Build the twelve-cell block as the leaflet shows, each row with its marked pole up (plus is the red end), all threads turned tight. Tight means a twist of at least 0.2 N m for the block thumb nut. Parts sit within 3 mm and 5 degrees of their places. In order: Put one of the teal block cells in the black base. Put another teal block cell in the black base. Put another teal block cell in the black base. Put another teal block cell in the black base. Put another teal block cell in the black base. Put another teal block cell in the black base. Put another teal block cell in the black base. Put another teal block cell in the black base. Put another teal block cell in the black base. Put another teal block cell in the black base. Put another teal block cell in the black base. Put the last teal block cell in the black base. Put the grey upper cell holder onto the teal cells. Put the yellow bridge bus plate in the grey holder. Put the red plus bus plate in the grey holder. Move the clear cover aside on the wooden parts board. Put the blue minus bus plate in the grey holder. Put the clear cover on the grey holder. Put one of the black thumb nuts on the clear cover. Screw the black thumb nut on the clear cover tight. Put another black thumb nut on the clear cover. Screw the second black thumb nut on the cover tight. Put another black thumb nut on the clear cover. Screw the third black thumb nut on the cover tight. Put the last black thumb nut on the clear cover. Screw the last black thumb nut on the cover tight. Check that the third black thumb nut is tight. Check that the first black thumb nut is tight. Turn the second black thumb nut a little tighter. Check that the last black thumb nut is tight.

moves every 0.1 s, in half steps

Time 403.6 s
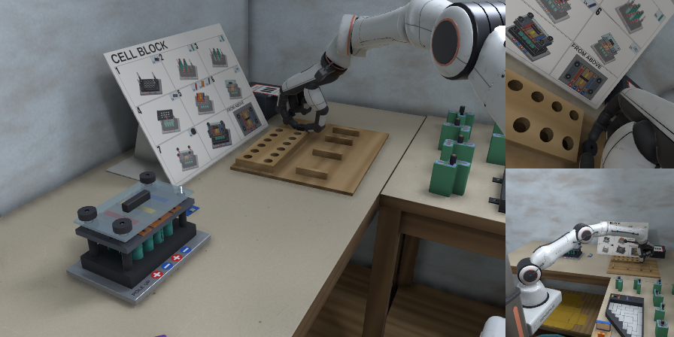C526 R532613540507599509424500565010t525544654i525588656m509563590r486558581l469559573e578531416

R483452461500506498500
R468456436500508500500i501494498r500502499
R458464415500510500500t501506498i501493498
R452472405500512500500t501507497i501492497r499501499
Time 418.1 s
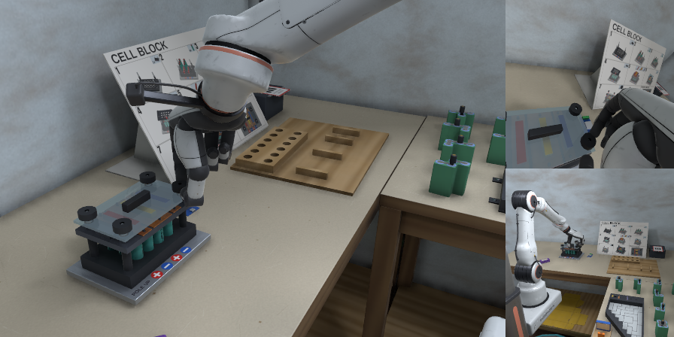C526 R475593418488599500472497596018t524541655i524597658m509562606r486557594l470555584e579484346

R526498528i500494498
R494498560i500495498
R474502534i500499500
R463500487
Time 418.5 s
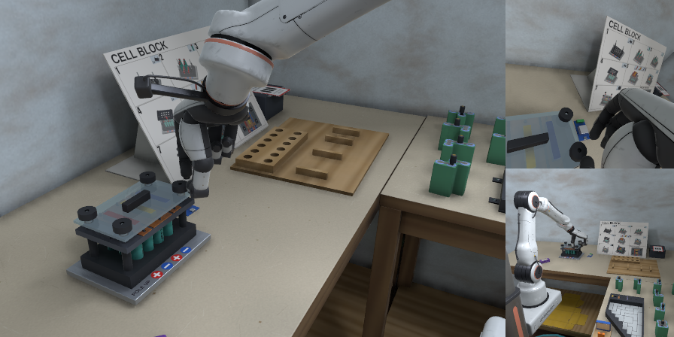C526 R474593424488599499472498596017t521539655i524592656m509561605r486557594l470555584e577485348

R453496481i500501500
R448496494t505503500
R476498474
R512498445t503506498
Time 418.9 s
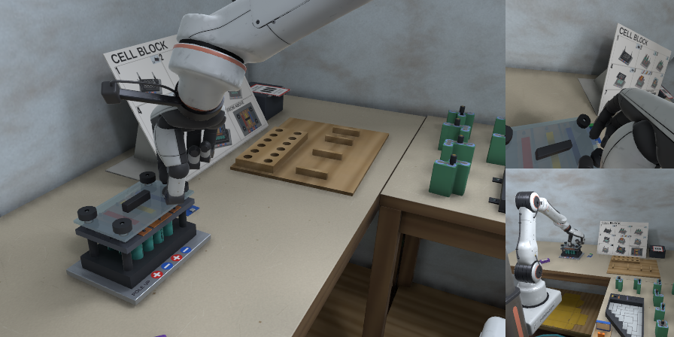C526 R467593419488599500472497596016t525540655i524593656m509562606r486557594l470555584e572486349

R532496468t500502499
R539498509t499500500
R551502518
R554502506i499496499
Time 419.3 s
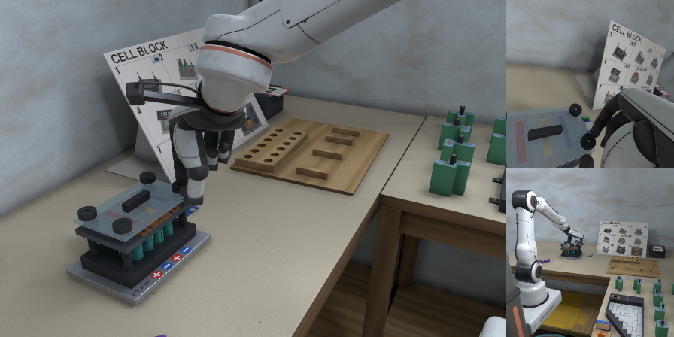C526 R475592418488599500472496596017t525541655i524597657m509562606r486557594l470555584e579484346

R526500530i500494499
R494498558
R474500532i500499500
R465500488
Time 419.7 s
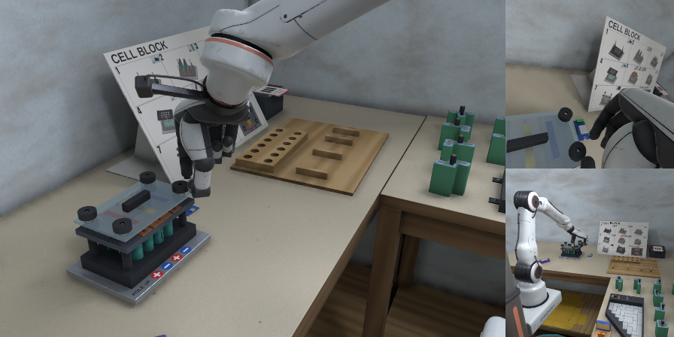C526 R474593424488599499472497596017t520539655i524593656m509561605r486557594l470555584e577485348

R458498475
R459498489t505502500
R490498495t505504499
R522498494500496498500
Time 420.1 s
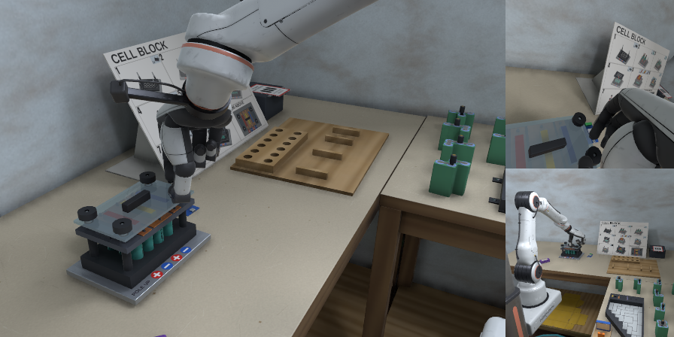C526 R468593421488599500472497596017t525539655i524593656m509561605r486557594l470555584e574486349

R524496494505478488500t501503499
R510496499509458479500t500502499
R498498500514446473500t499500500
R498498500516450475500t498499500
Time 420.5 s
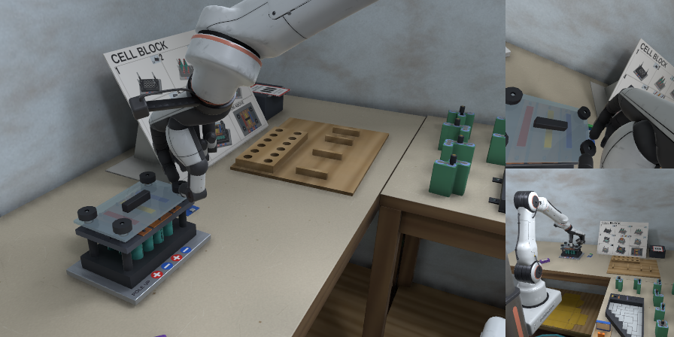C526 R472592421504600507442496582015t526541654i524593656m509561605r486557594l470555584e576485348

R500498500511468485500
hold
hold
hold
R502500498t500505500i501495500
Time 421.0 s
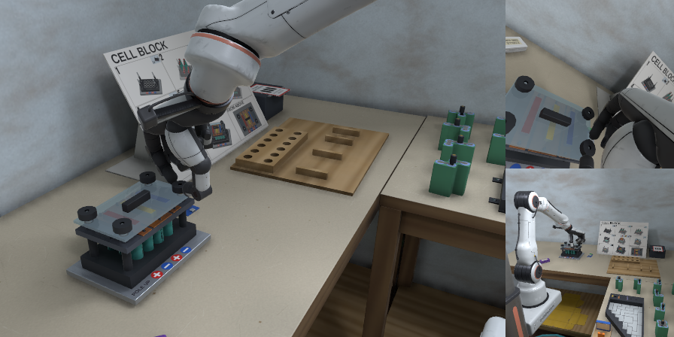C526 R472592421507599511435497576015t524541654i524593656m509561605r486557594l470555584e575485348

R502502500
R500502500i500495500
R500500500500502500500t500498500i500495500
R500500500500514500500i500495500
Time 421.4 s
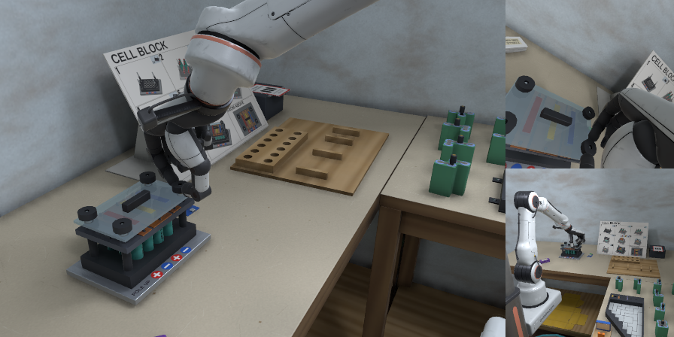C526 R472593421507599511435496576011t524543654i525588657m509561605r486557594l470555584e575485348

R502500500500528500500t501502499i501497498m500500499
R502500498500536500500t502510496i502492495m500500496r500500496l501501497
R502500498500536500500t502517493i502486492m500500495l501501496
R502498498500534500500t502518493i502485492m500500495r500500496
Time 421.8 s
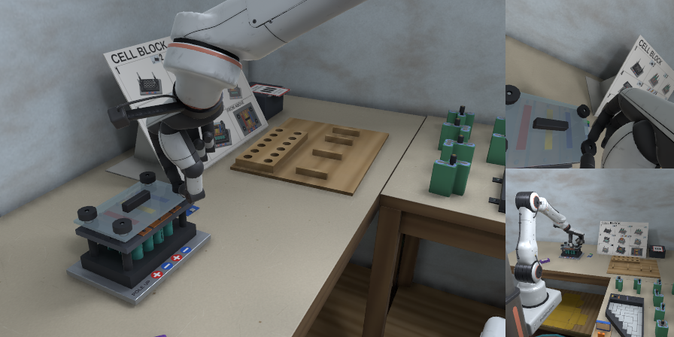C526 R472593421509599508455497589009t524544653i525586656m509561602r486557591l470556582e571486349

R500498500500534500500t502518494i503484493m500500495r500500496l501501496
R500498500500536500500t503517494m500500496r500500496
R500498500500536498500m500500496r500501496l501501497
R500498500500536498500m500500496r500501496l500501497
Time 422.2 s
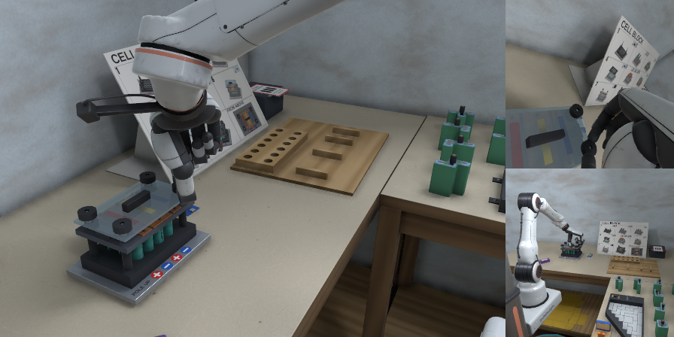C526 R472593421511599506481497598008t522544654i526585656m509562596r486557586l470557577e565488350

R500498500500536500500t505518493m500500496r500501496l500501497
R502498500500534500500m500500496r499501496l500501497
R502498500500534498500
R502500500500536498500m500502498r499502498l500501498
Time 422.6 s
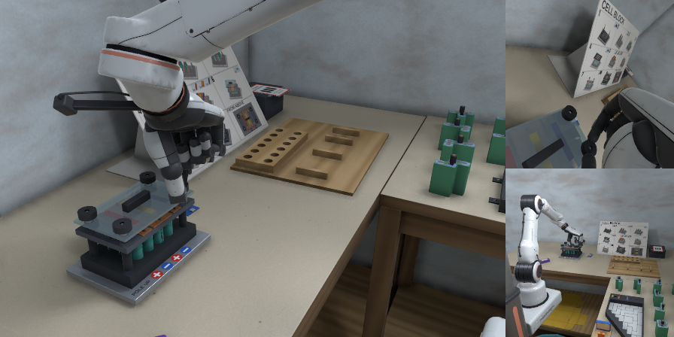C526 R472593421512599503507496600008t522544654i526585656m509562591r486559581l470559574e558491352

R500498500500536498500
R500498500498536500500
R500500500498536500500m500501499r500502499l500500499
R502500500500536500500
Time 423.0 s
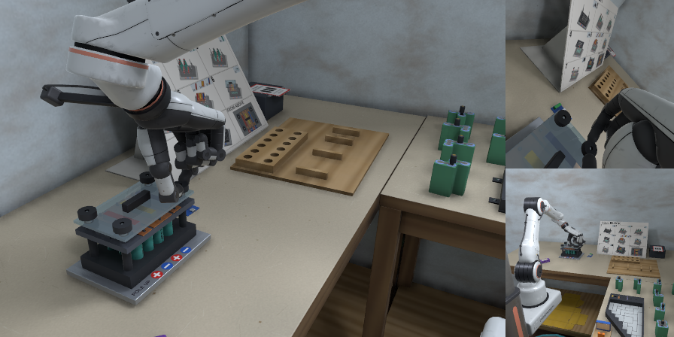C526 R472593420512599500533496594009t520544654i526585656m509564590r486560580l469559572e551496354

R502500498500534498500
R502500498498526498500t508518492
R502498500498518500500
R502500500498514500500
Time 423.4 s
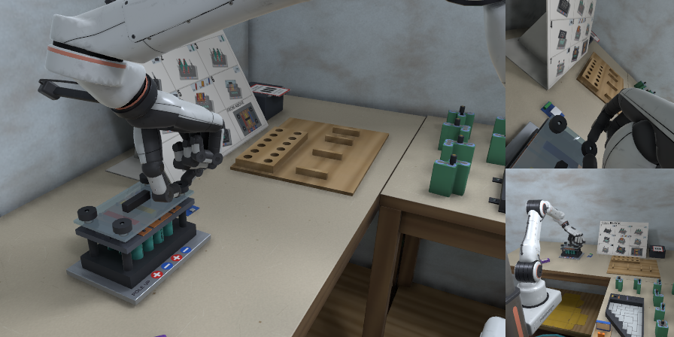C526 R472593420512599498550496586009t520544654i526585656m509564589r486561580l469559572e546499356

R502498500498512500500
R502498500500496500500
Rt509518492i502486493
hold
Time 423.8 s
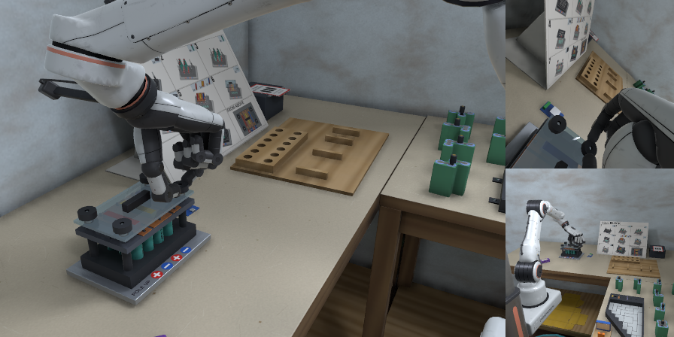C526 R472593420512599498550496586009t521544654i526585656m509564589r486561580l469559572e546499356

hold
hold
R502498500500506500500
R502498500498510500500
R500498500498512500500t509518492
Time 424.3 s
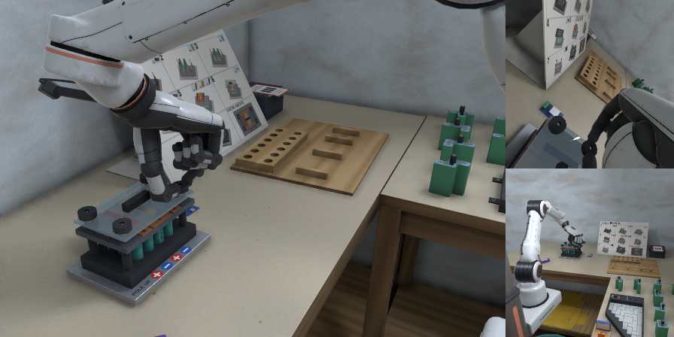C526 R472593420512599497553496585009t521544654i525585656m509564589r486561580l469559572e545500357

R502498500500512500500
hold
hold
Rt508514495i502489496
Rt503505499i501496499
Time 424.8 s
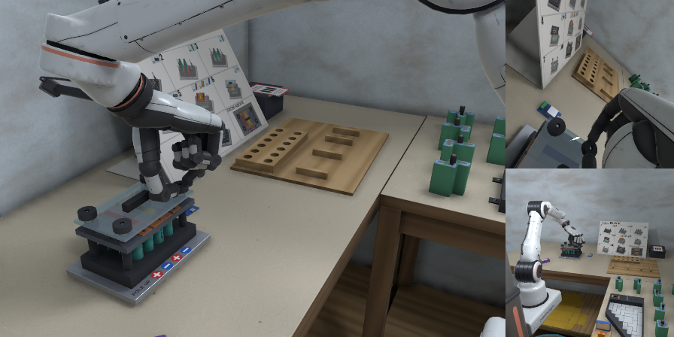C526 R472593420512599497556496583009t521544654i526585656m509564589r486561580l469559572e544501357

Rt500499500i500501500
hold
Rt500498499i499502499
Ri499502500
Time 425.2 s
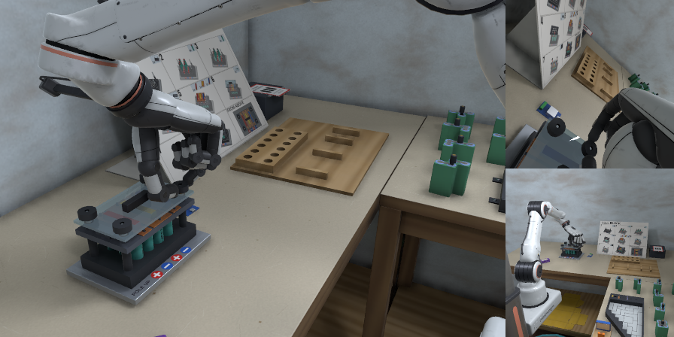C526 R472593420512599496557496582013t520542654i525587656m509564589r486561580l469559572e543501358

Rt500496501i499504500
Rt501497500
Rt501498500i500503500m500499503r500499502l500499502
Rt502501500i500502500m500498509r500497505l501498505
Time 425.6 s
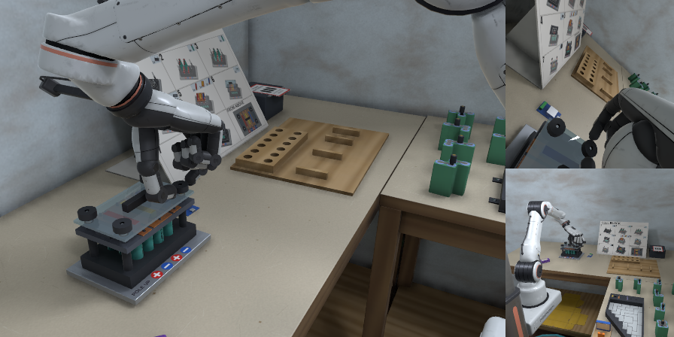C526 R472593420512599496557496582018t521539654i525591656m509564590r486561580l468559572e543501358

Rt503502500m500497511r500497509l502496506
Rm500499510r500499506l501498507
Rm500500507r500500505
Rr500500503l500500505
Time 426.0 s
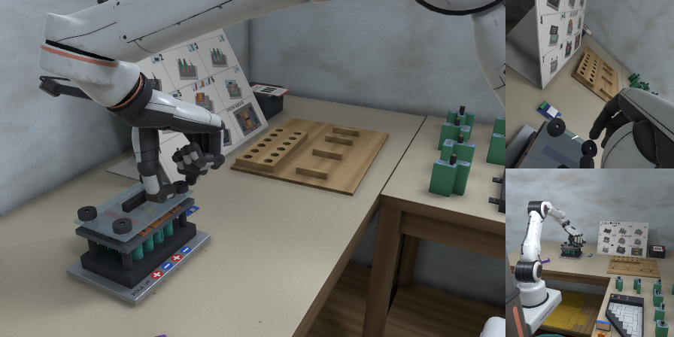C526 R472593420512599496557496582016t524540654i525592656m509561604r486559589l469556581e543501358

Rr500500503l501500502
Rr500500502l501500502
R502496500r500499502
R502482500
R498468496500498502500r500499501l500500501
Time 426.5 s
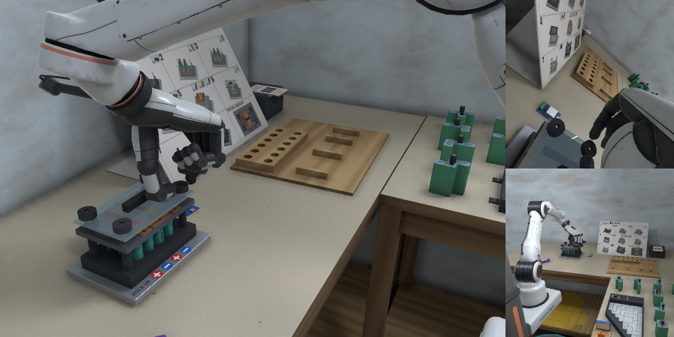C526 R472592420512599497557496582016t524540654i525593656m509562604r486558593l470556584e544501357

R490460477502492504500
R481464457505484508500m500500501r500500501
R472472438507478513500
R467480430507474515500
